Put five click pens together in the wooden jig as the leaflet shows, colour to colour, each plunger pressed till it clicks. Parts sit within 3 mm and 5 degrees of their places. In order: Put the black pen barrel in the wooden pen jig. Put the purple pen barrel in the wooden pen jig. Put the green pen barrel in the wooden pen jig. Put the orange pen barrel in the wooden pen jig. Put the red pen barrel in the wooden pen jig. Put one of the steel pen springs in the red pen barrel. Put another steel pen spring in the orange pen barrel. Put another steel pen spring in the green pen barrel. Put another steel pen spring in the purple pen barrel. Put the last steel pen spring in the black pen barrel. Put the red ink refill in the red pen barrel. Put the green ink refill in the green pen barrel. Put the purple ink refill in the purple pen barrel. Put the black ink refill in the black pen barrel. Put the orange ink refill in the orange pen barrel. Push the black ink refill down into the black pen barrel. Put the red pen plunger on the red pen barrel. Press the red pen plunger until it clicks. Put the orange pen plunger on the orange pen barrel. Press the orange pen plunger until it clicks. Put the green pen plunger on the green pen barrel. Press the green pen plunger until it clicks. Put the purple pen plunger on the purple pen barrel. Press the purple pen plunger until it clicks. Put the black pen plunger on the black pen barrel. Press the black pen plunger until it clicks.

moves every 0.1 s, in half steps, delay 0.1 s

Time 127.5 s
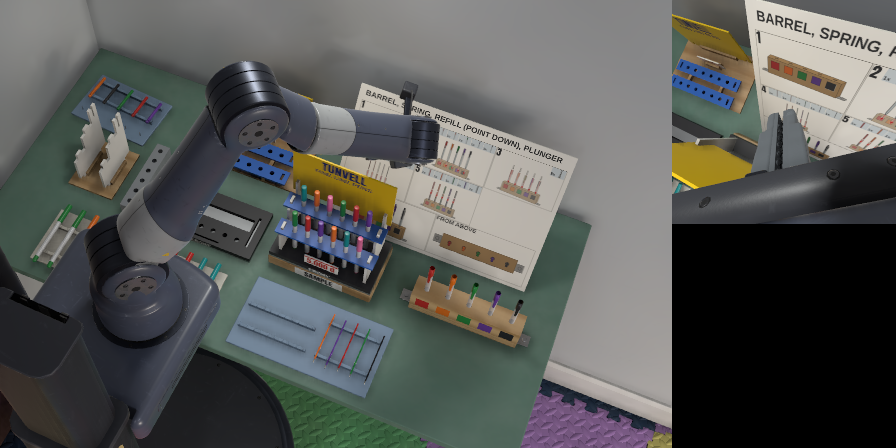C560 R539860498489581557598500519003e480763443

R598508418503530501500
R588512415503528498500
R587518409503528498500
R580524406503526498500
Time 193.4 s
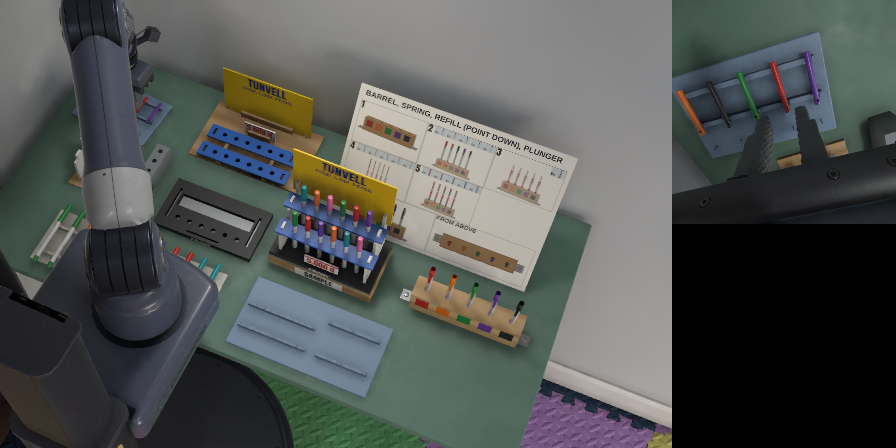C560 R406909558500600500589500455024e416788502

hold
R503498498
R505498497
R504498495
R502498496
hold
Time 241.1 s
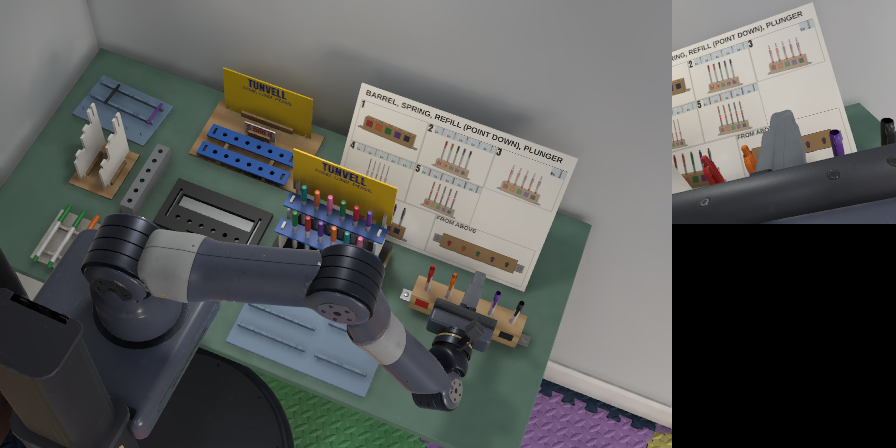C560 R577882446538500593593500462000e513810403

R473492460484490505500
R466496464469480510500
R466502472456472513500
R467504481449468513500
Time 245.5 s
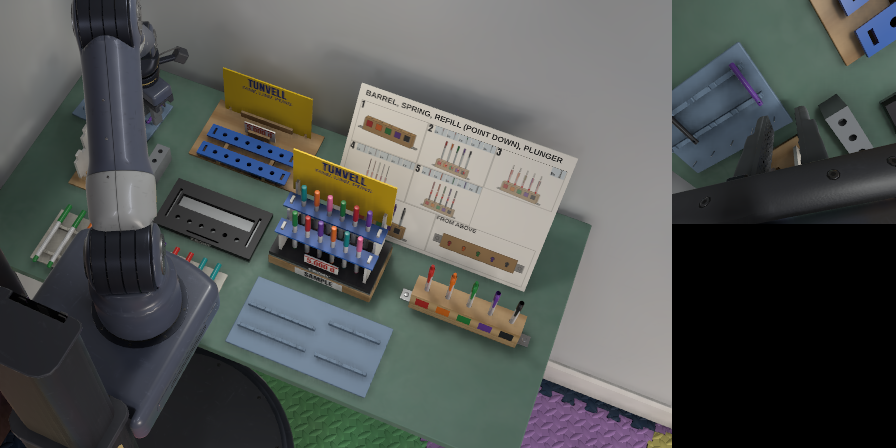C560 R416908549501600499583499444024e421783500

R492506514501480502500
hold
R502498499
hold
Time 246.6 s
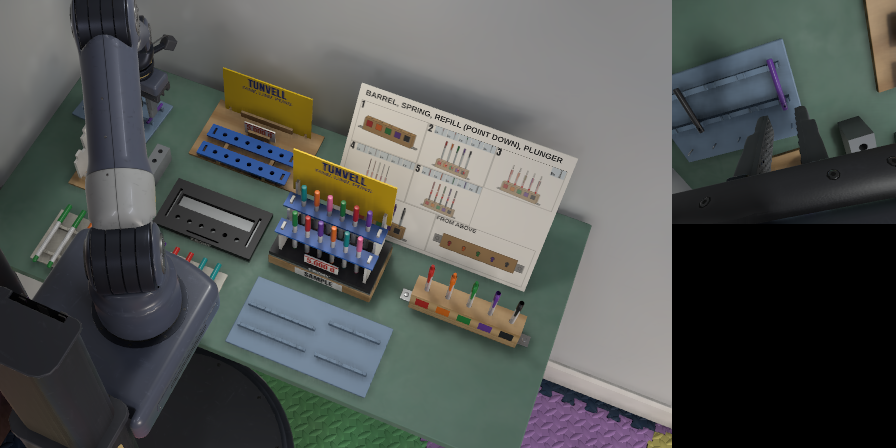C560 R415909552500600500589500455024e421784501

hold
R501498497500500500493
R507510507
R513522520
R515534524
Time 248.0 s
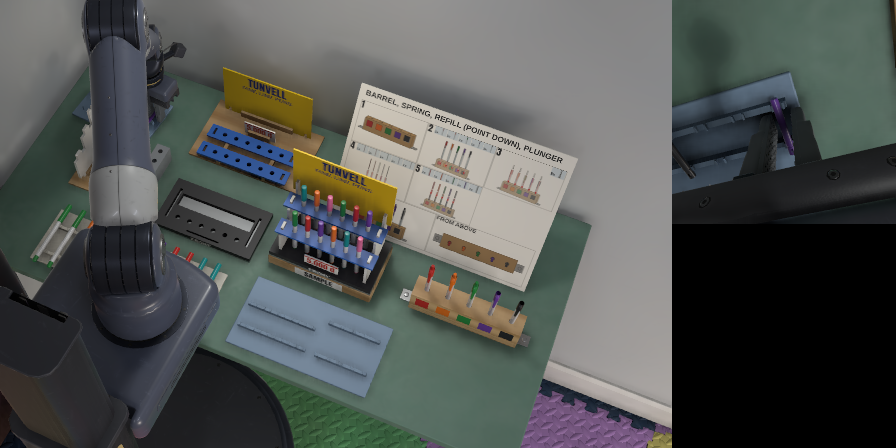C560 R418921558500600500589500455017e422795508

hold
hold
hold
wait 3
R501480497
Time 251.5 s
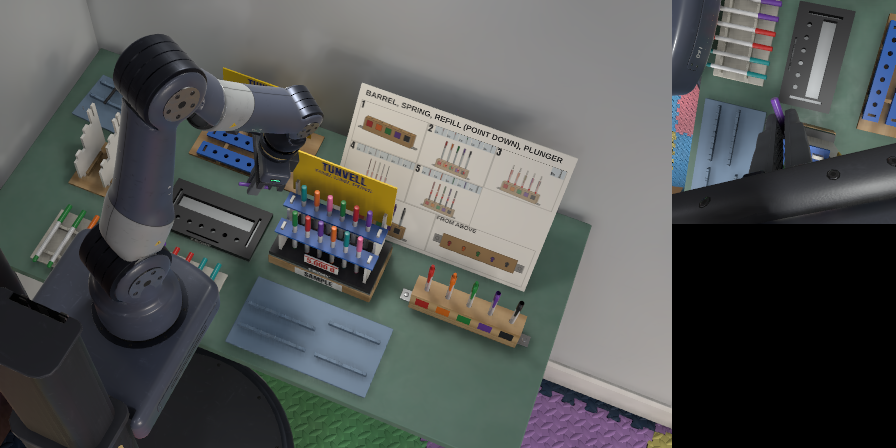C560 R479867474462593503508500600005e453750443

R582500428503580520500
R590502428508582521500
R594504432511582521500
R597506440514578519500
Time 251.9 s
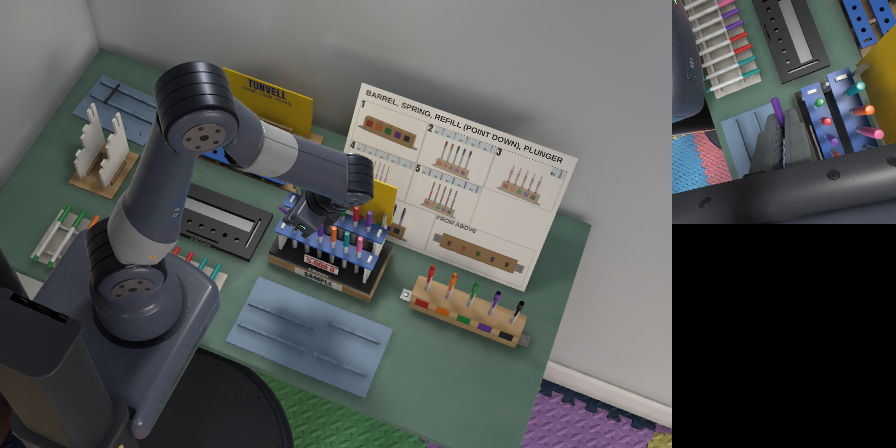C560 R496868461459586530559500581005e466754434

R602506444519576519500
R604508452525572518500
R606510458531566516500
R610512465536560513500
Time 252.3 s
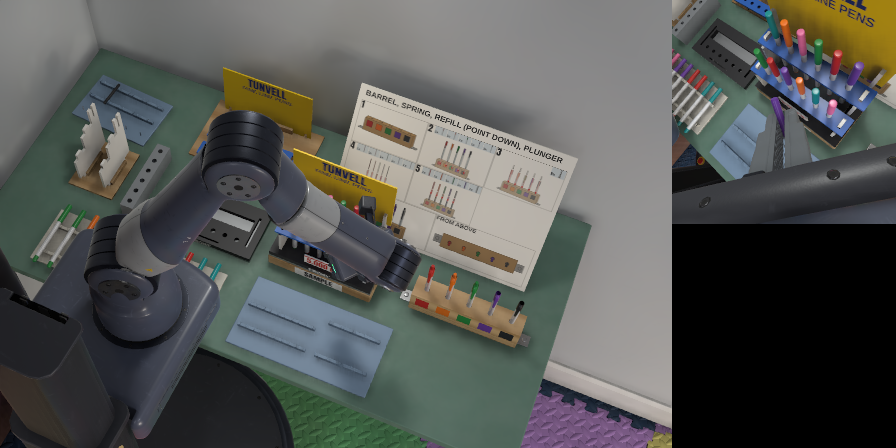C560 R519869450473572564592500539005e482762420

R615514469539558509500
R616514478541552505500
R614516483546546502500
R616518487548542498500
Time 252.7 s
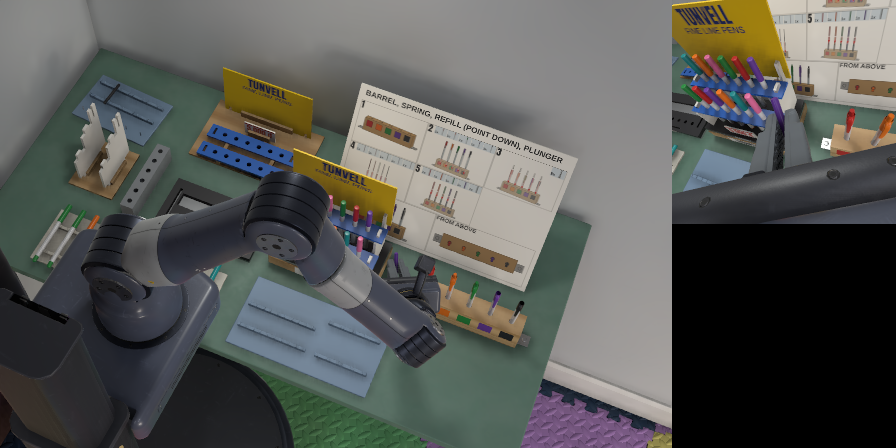C560 R544872444499546589600500501005e496778407

R618518489548540494500
R616516490546540490500
R610514488545538489500
R588512490536530490500
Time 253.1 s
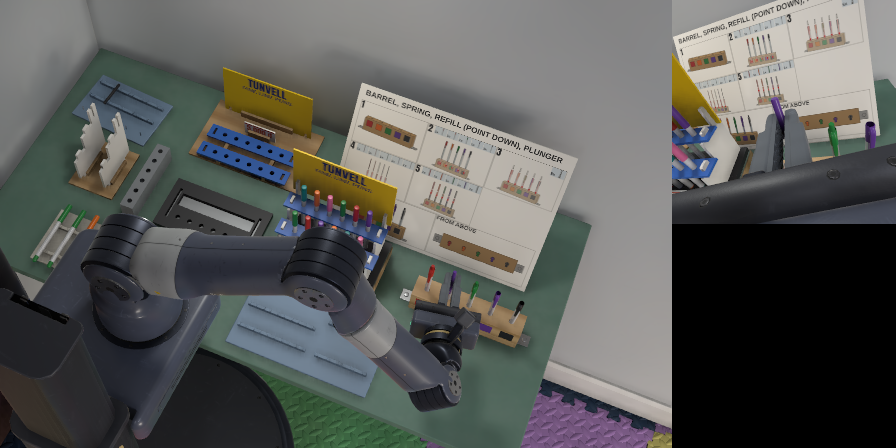C560 R570876441528512595596500472005e508799400

R561508493525522491500
R531502500513512494500
hold
hold
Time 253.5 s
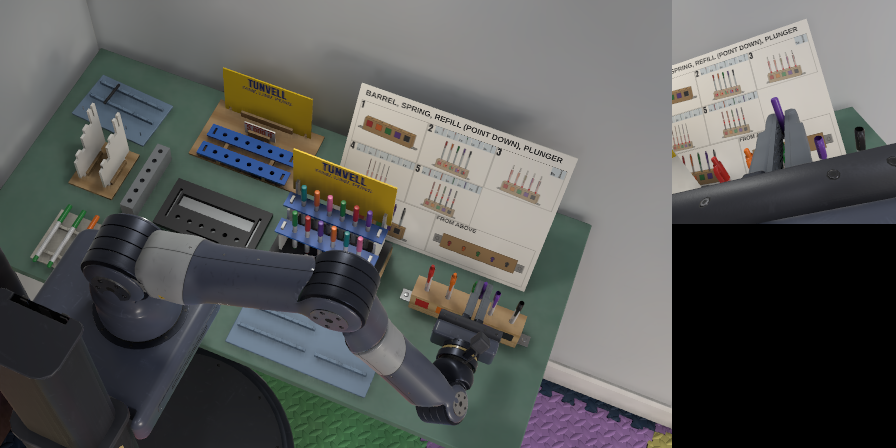C560 R578877439538500593593500462005e511807400

hold
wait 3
R496500505
R495500508
hold
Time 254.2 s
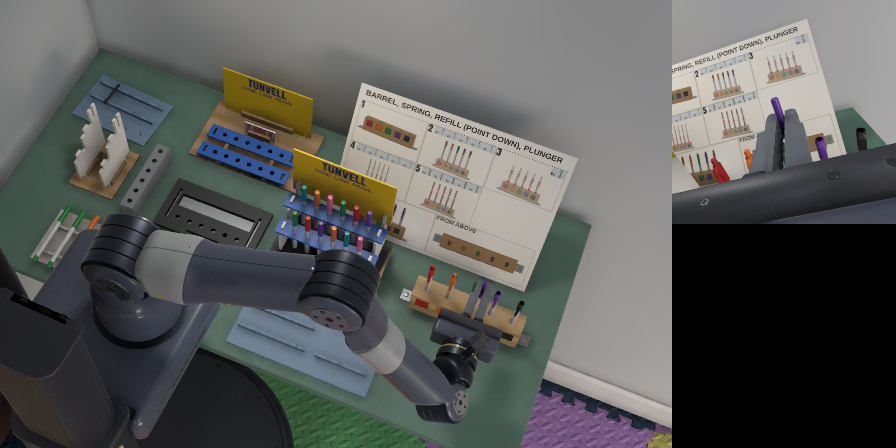C560 R578877440538500593593500462005e511807400

R498498501
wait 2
R509498504
R521500508499502498500
R533502512
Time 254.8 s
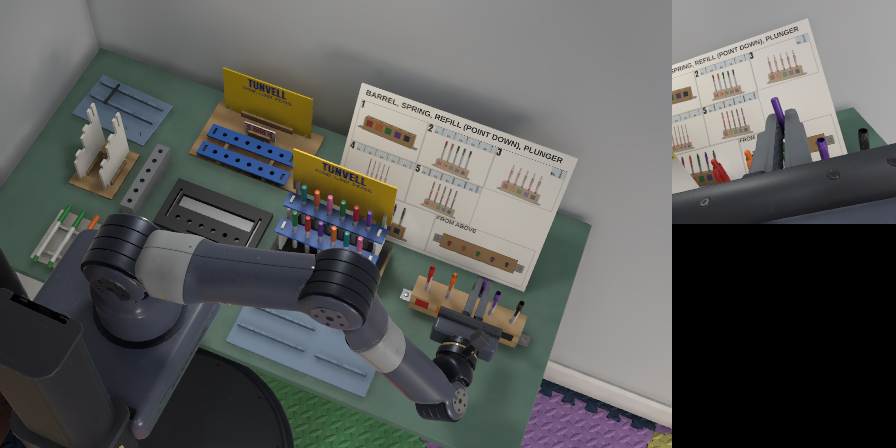C560 R580877441538500593593500462005e512808401

R536502513
R528504511
R519506507
R508510502
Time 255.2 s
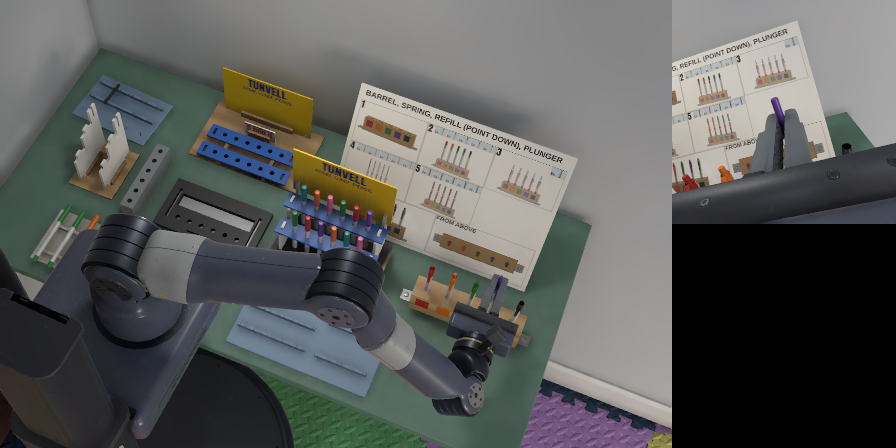C560 R587878443538500592592500462005e514813403

R501512502
R498508501
hold
hold
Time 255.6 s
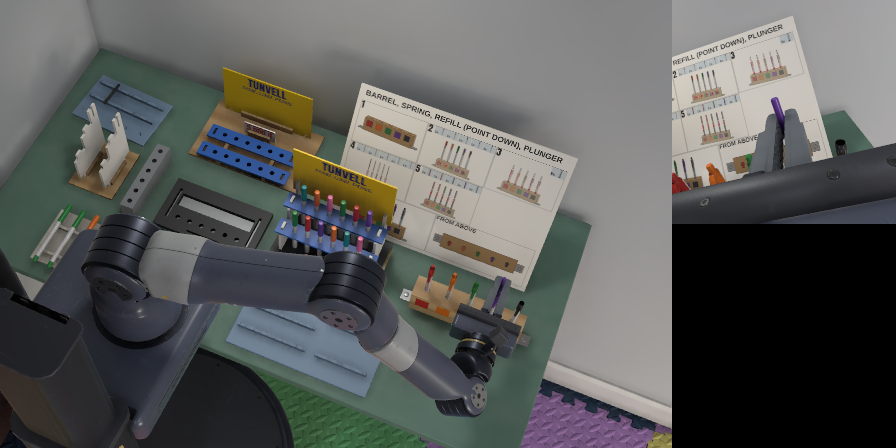C560 R587880443538500592592500462005e514814403

hold
hold
R497498499
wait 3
R500510500
R500522500
R498522501
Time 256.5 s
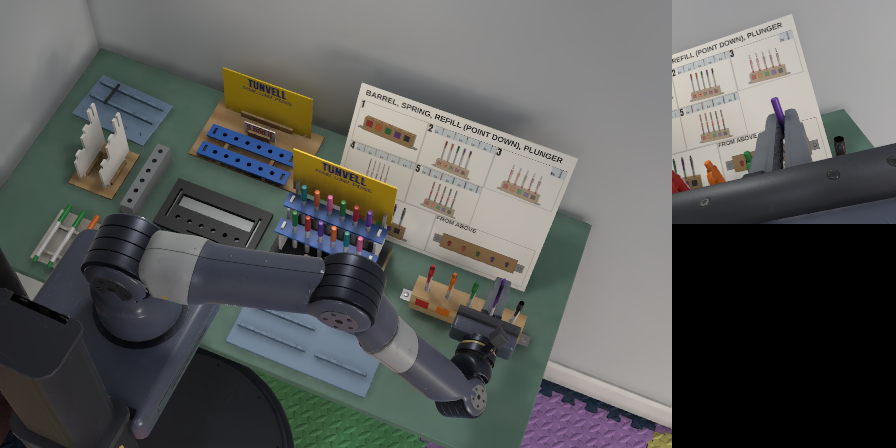C560 R588883443538500592592500462005e515816403

R498512501500500500510
R498504501500500500507
hold
hold
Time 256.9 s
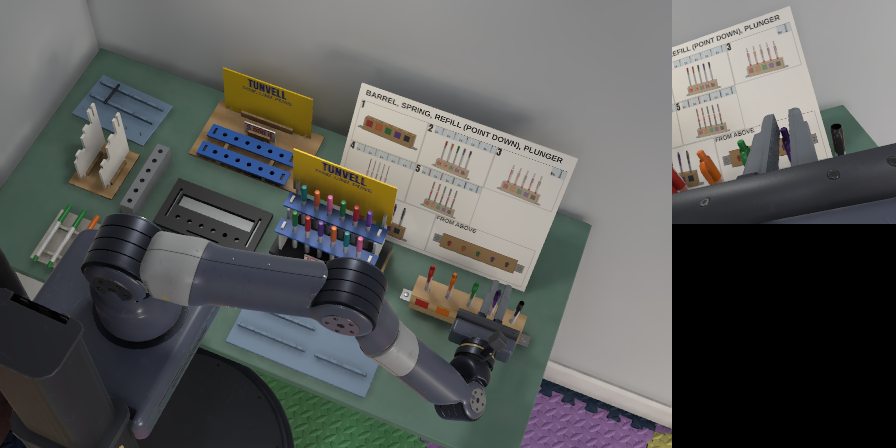C560 R588884443538500592592500462012e515818403

hold
R498486501
R498476501
R497482499
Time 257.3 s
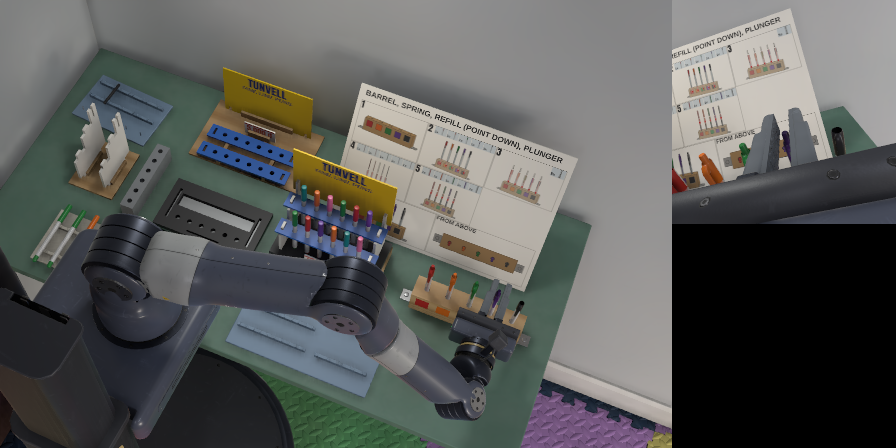C560 R588882443538500592592500462012e515816403

R497494499
hold
R498498501500500500487
hold
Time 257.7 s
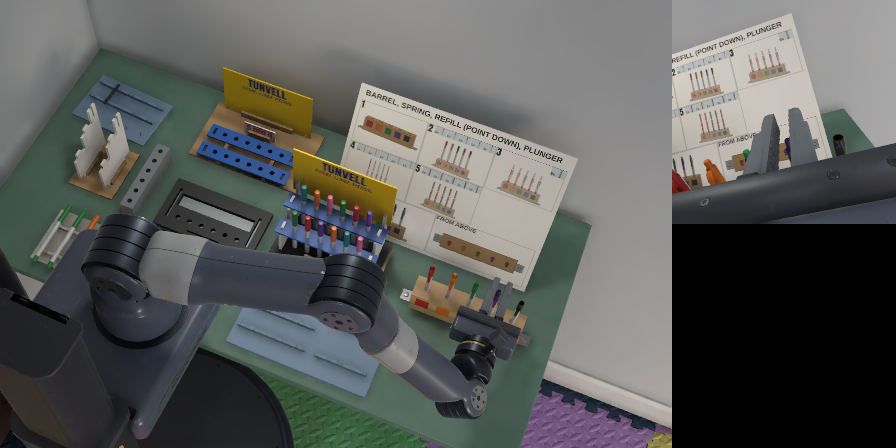C560 R587881443538500592592500462008e515815403

hold
hold
R498500501
R498504501
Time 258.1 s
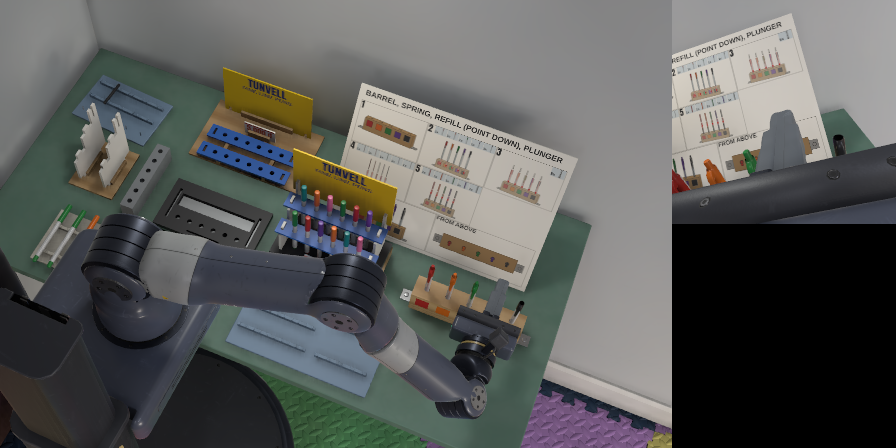C560 R587881443538500592592500462000e515815403

R498510501
R498512501
R498510501
hold
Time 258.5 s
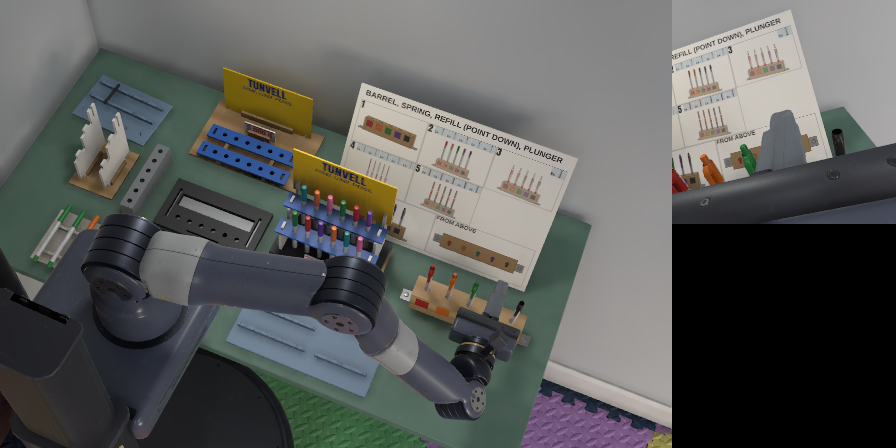C560 R588883443538499592592500462000e515817403

hold
R497500502
R496492498
R490488480
R476484465497496502524
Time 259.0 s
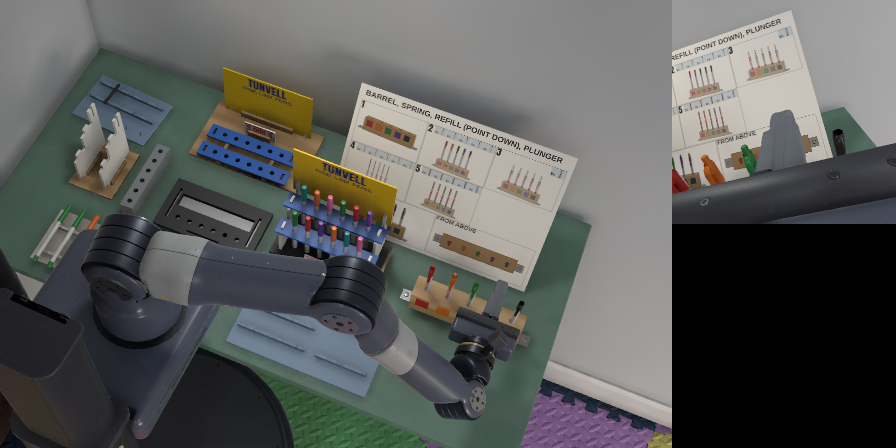C560 R587882441539500592592500461000e514816402

R446478470487486506500
R415468484476474508500
R395462501465464508500
R385458512458456507500
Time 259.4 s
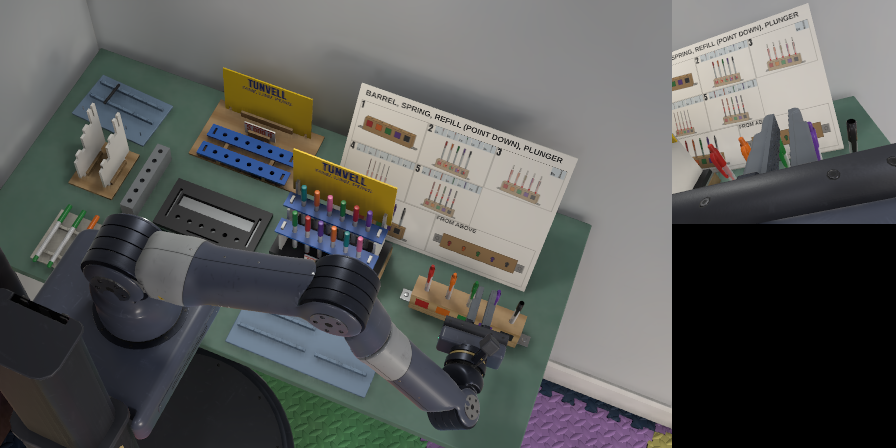C560 R574877437526513596596500474021e508800399

R380456515457454506500
R377456515454454502500
R379458514457452498500
R380460515456448494500
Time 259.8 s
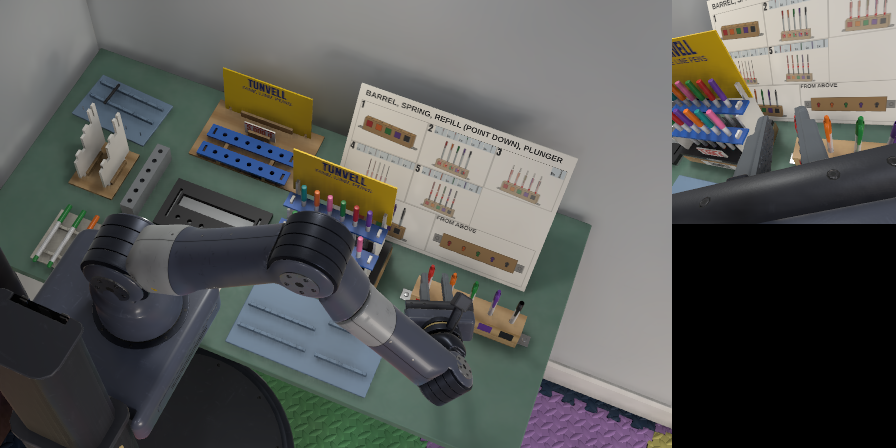C560 R548868439495544589600499506024e496778406

R383464520459446490500
R383466528462440488500
R386472535464434484500
R394478542470432481500
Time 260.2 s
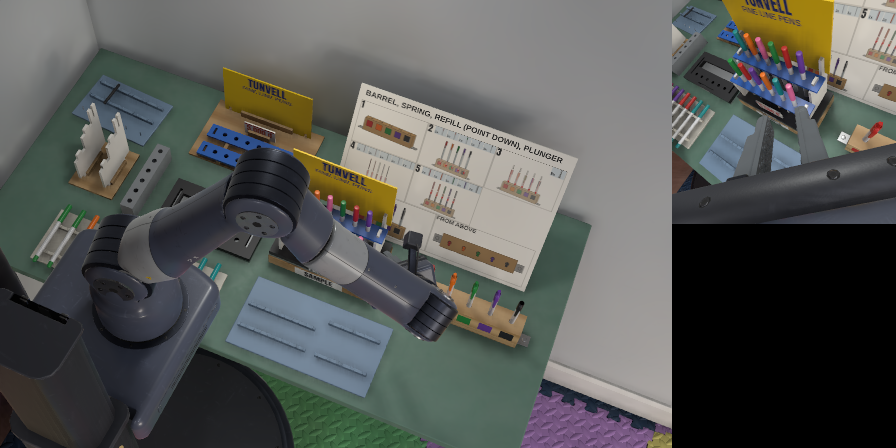C560 R523861444467569564589499546024e480761419

R398482549474428481500
R401488557478424480500
R407492562485422479500
R411496569488418477500
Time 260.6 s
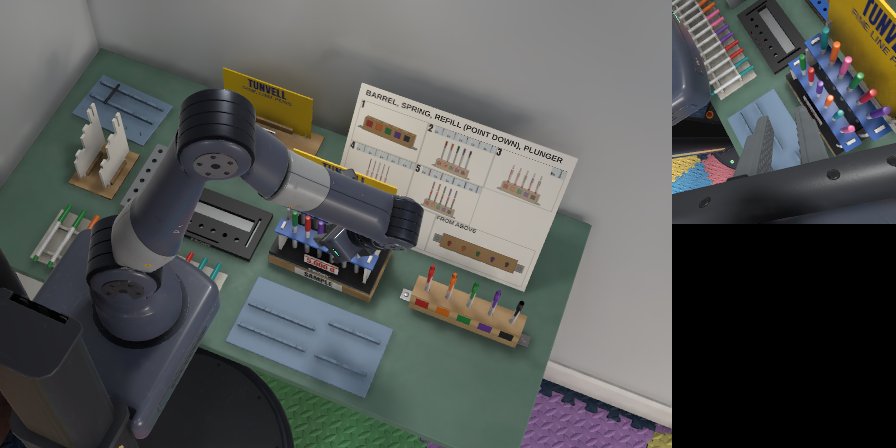C560 R501858455454584528552500585024e463752433

R421502570494420478500
R429504572498424482500
R445506560500436488500
R457506552502448492500
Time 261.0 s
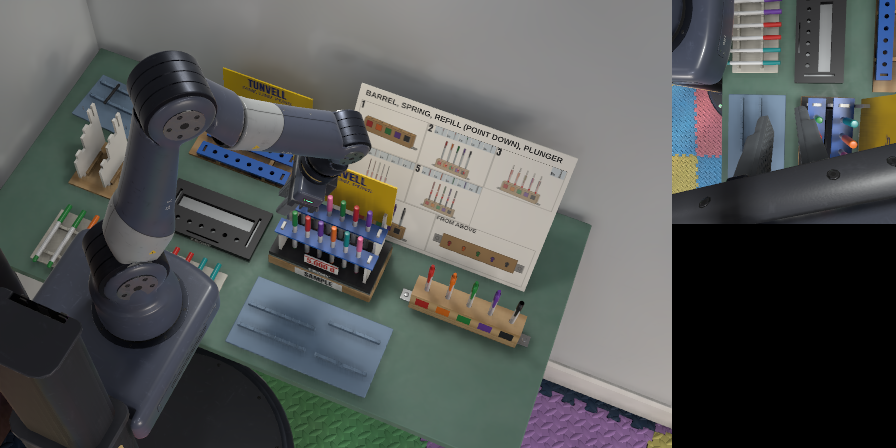C560 R485859470461592498497500600024e452750441

R454510559504442491500
R444514570507428489500
R435518580507416489500
R430522585510410489500
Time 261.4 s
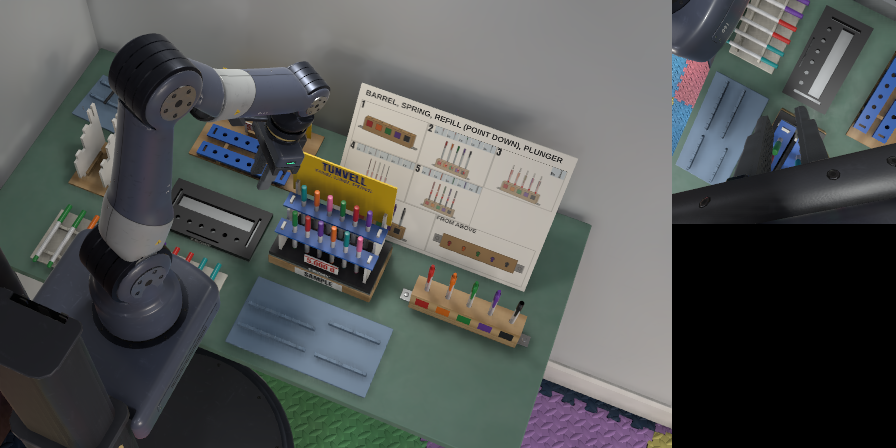C560 R474861484473595484450500586024e447750448

R429528586511408491500
R429530584513408494500
R429532584512406497500
R428534582512406500500
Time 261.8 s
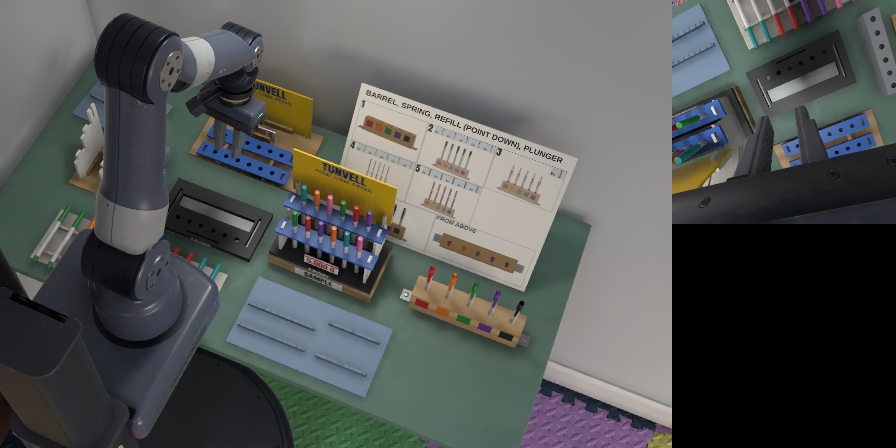C560 R459867502493598479405500533024e440752460

R429536579512406500500
R428540577511404503500
R425542577510404505500
R426544574509404506500
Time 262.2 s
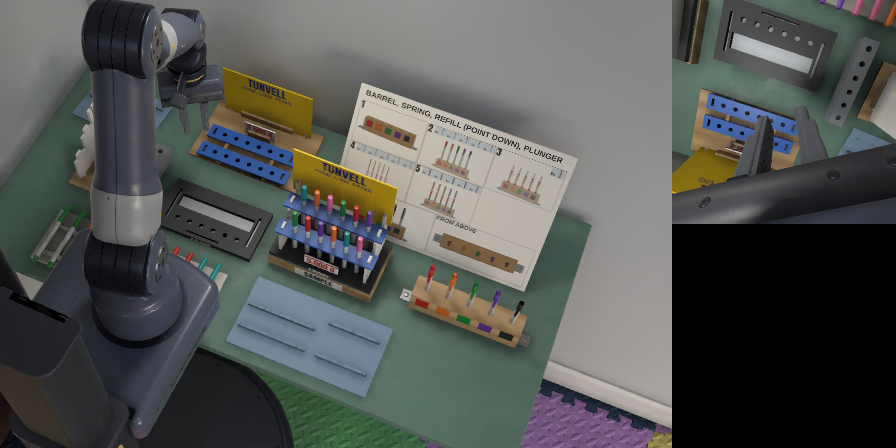C560 R443876520506599486408500462024e432757472

R425548572506402506500
R424550571506400506500
R424550568504402507500
R425550565503402508500
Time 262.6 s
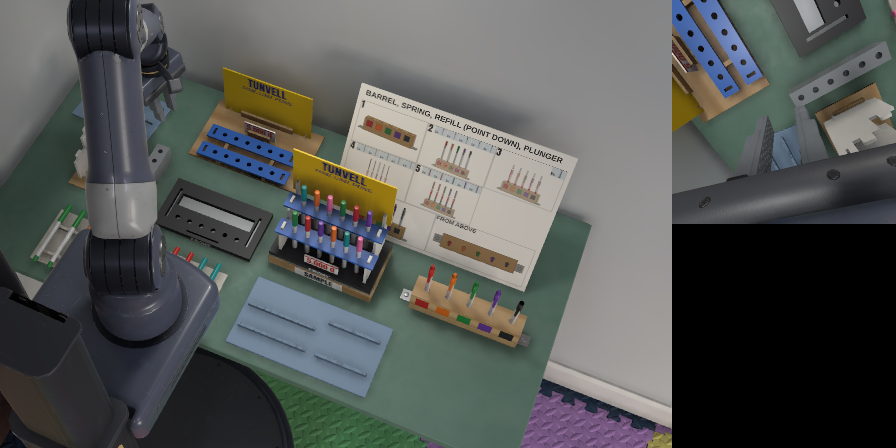C560 R424887537509600496466499406024e424766484

R423552566503400508500
R423552566503402508500
R425552565500404507500
R424552563499402506500
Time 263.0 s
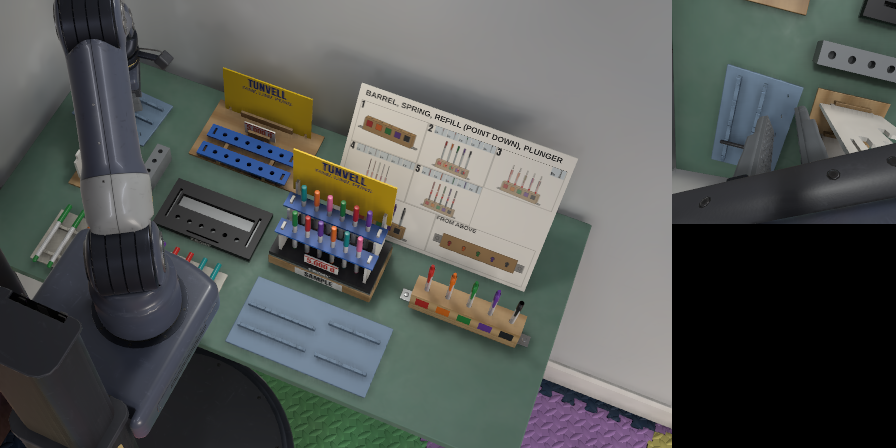C560 R409897550505600501530499405024e415778495

R427550561497406507500
R435544554497416507500
R453532541498436504500
R473520524501460502500
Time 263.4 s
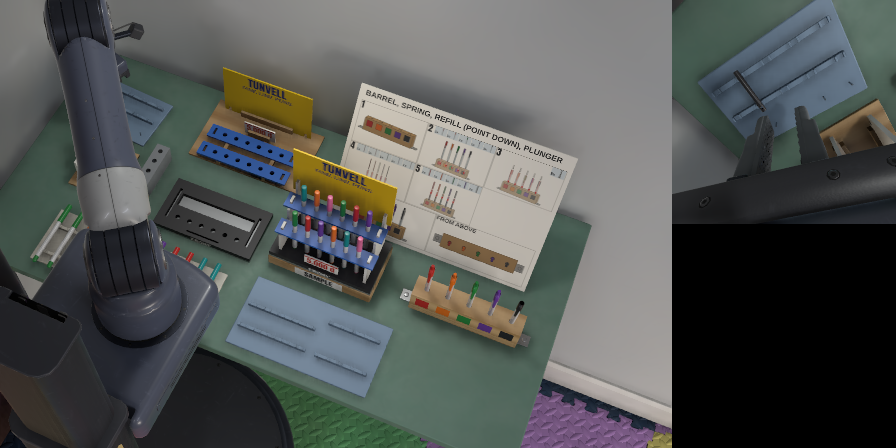C560 R392908563501600499585499447024e408792504

R488508512501480502500
hold
R502498499
hold
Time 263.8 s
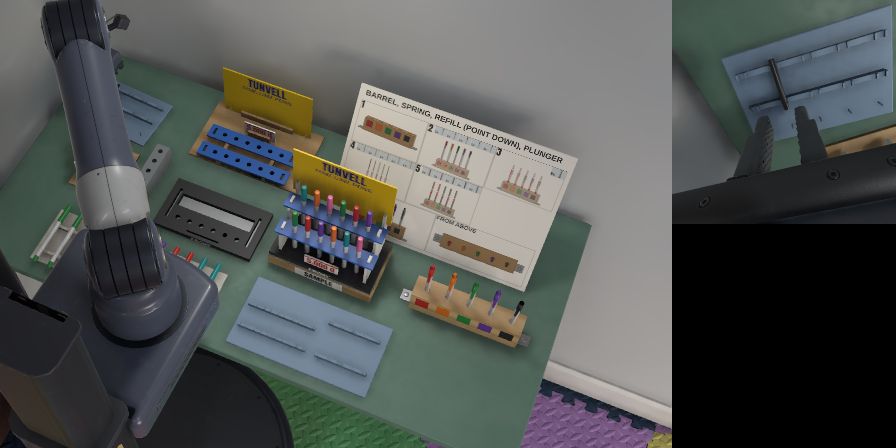C560 R390909565500600500590500455024e407794505

hold
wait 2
R502498496
R504498495
hold
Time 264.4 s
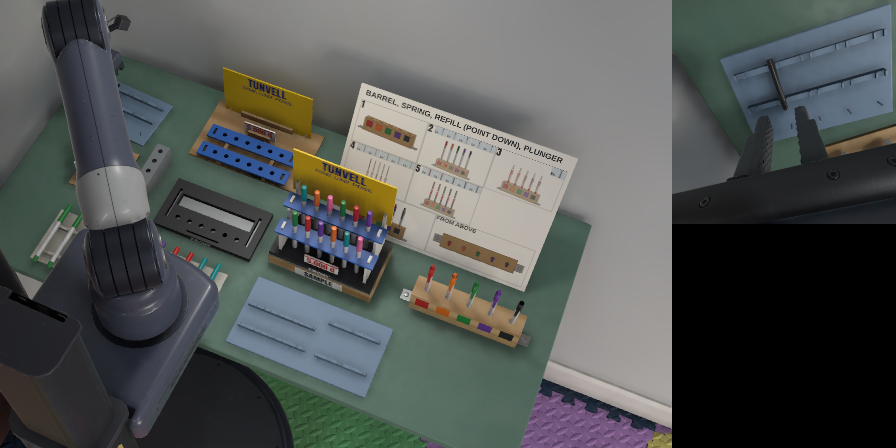C560 R391910564500600500589500455024e407794504

hold
hold
R507510512500500500493
R515526524
R516538526
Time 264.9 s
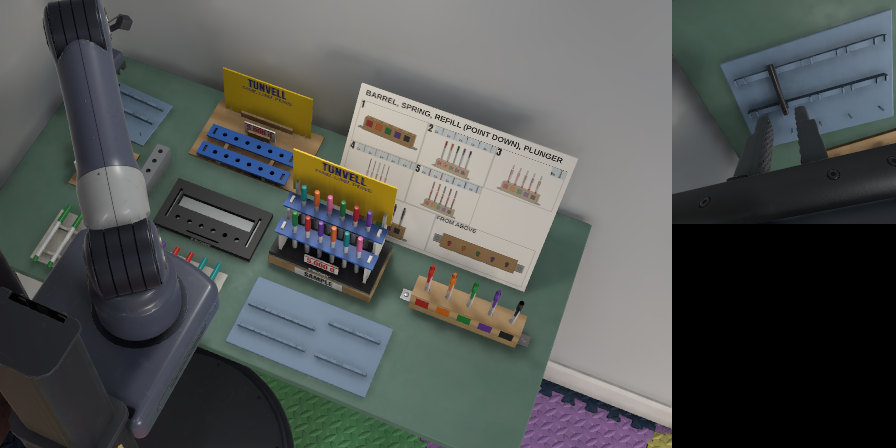C560 R392912567500600500589500455017e408798506

R513540520
R508536509
R503528501
R500516500
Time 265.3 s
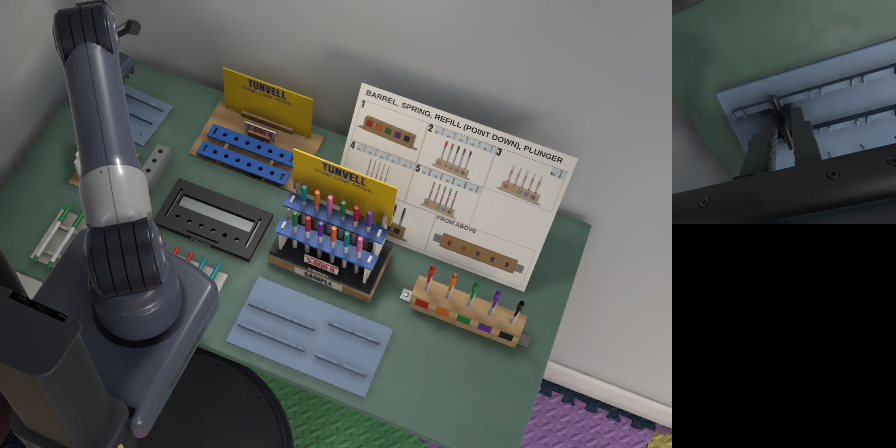C560 R394921570500600500589500455017e409805510

hold
R501500497
R501500497500500500483
hold
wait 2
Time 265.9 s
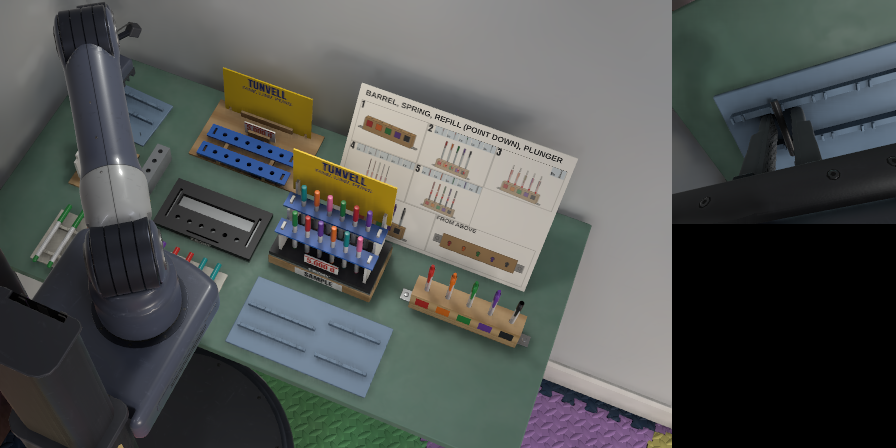C560 R394921571500600500589500455017e409806510

hold
hold
hold
hold
hold
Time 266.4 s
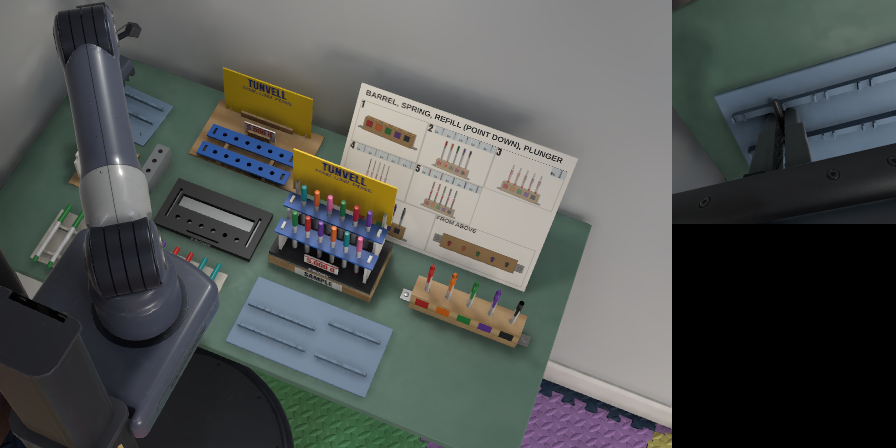C560 R394921570500600500589500455005e409806510

hold
R502480496
R504458495500504500500
R512438488503522501500
R523430476502542499500
R538414462500566500500
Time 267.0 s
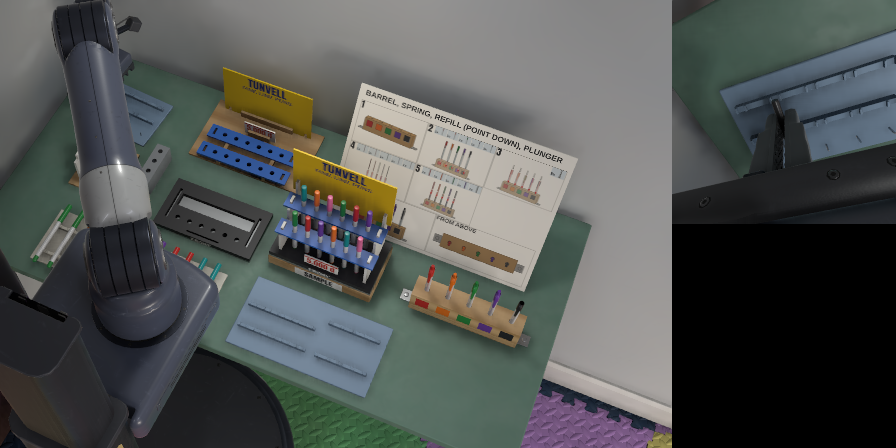C560 R395912569500600501584500445005e410795506

R549404451500588500500
R559402443501598497500
R562408436500600496500
R567420430499598494500
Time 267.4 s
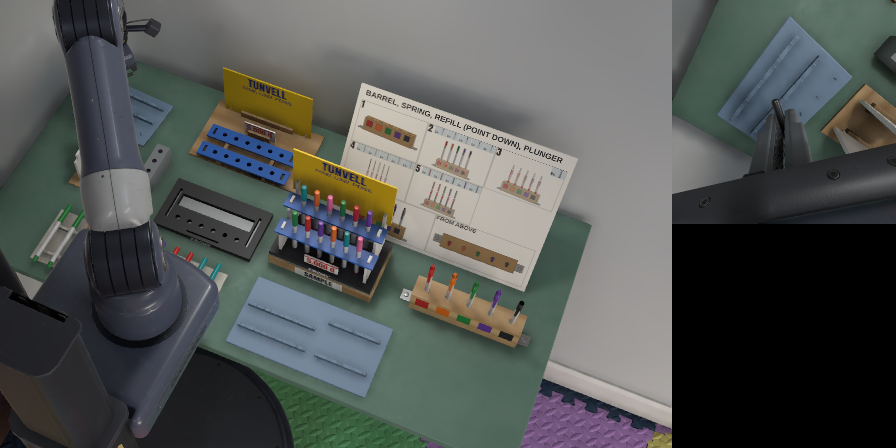C560 R406892558502600501533500406005e418775493

R573430424499600494500
R577440419497600492500
R581444415496598493500
R582448412496598493500
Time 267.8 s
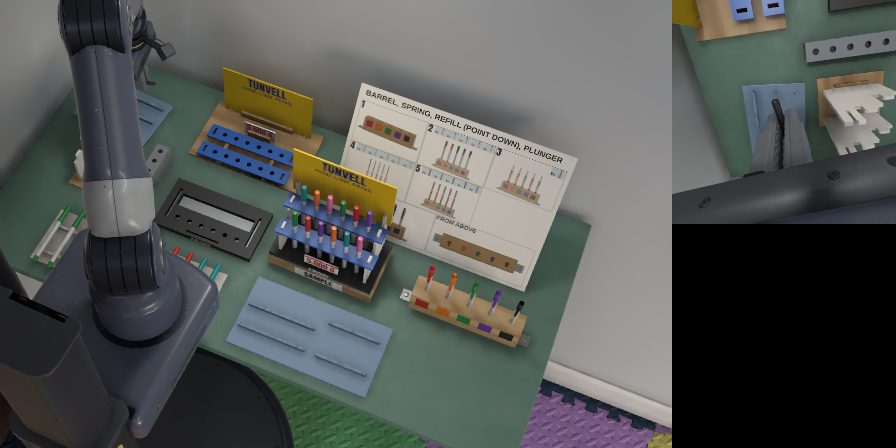C560 R422878542506600497459500409005e425762478

R582452412493598493500
R583454409491598494500
R583456409491598496500
R583456406489598497500
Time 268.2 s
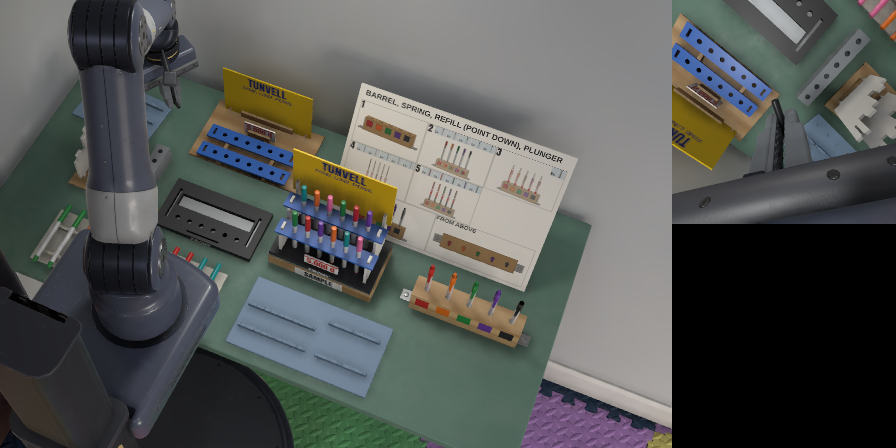C560 R440868522505599489408500460005e433753464

R581458407490598499500
R578462409490594499500
R572466415489588502500
R557474436492566503500
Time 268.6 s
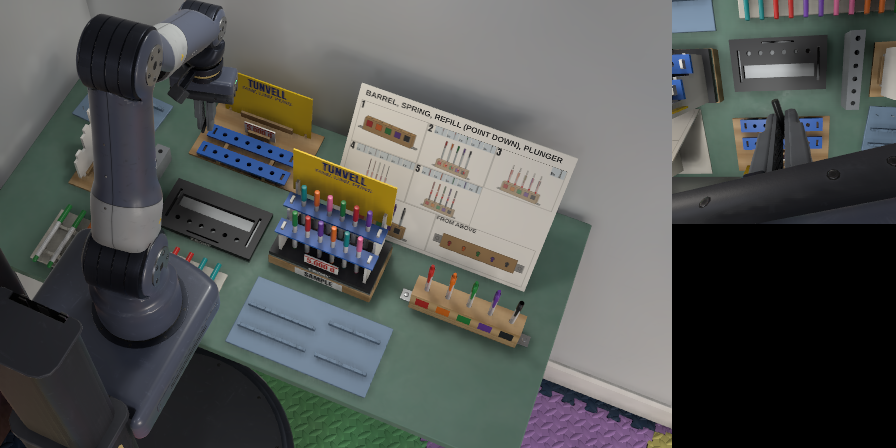C560 R456859503494598482405500530005e438749450

R547480450494554501500
R551480445493560504500
R565474430493576507500
R577472419494586509500
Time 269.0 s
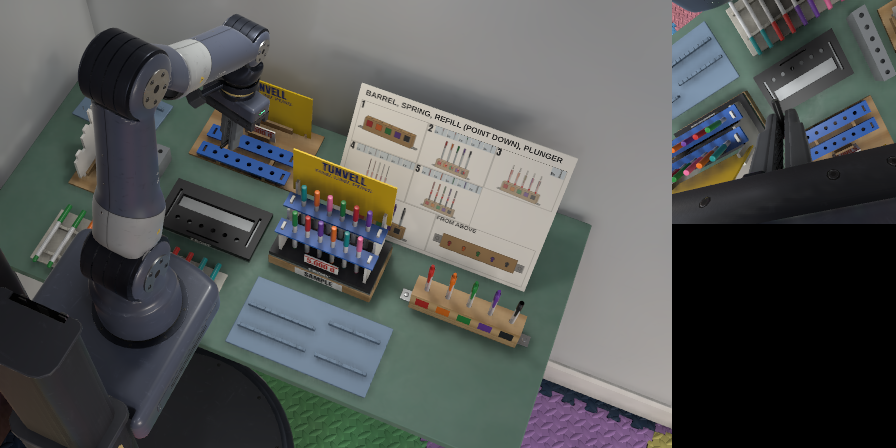C560 R468854491482597483430499571005e441748443

R582474419492590510500
R585476421494592513500
R588480422496592517500
R592486424499590517500
